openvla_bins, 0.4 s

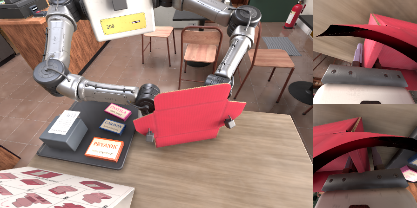R -8 99 655, 11 68 72, -98 18 -3, 35. L 217 63 662, 10 69 72, -99 16 -3, 15. Camera 1434, -8 -69 -72

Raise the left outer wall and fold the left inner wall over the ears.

128 128 128 128 128 128 94 128 129 129 129 133 123 94
